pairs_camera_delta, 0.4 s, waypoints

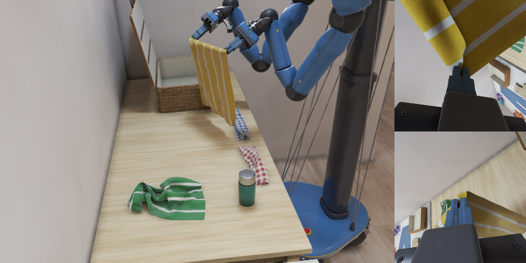R -7 -430 1662, -72 69 -10, -2 12 99, 3. L 124 -327 1465, -76 63 -17, 64 76 -8, 3. Base. Camera 926, -6 -85 -52

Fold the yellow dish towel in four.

R: position x=-4 y=+2 z=+0 rotation rx=+0.0 ry=+0.1 rz=-0.2 grip=+1 | L: position x=-4 y=+2 z=+0 rotation rx=+0.1 ry=+0.1 rz=-0.2 grip=+3 | base forward=+2 left=+0 turn_left=+0.0
